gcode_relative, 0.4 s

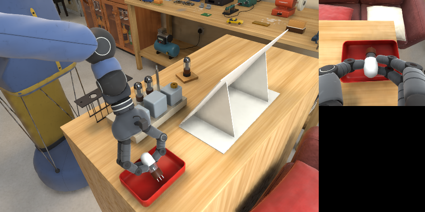R 941 -181 47, 47 -14 -87, -27 -96 1, 23, tips 0 -28 158, 15 19 161, -15 17 160. Camera 1225 -464 593, -48 60 -63, 81 58 -7

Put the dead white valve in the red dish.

G91 G1 X-0.3 Y-0.4 Z-9.1 A0.0 B0.0 C0.0 S8.0
M100 (thumb) 0.0 -1.0 1.5
M100 (index) 0.0 2.0 0.5
M100 (middle) 0.0 1.0 0.5
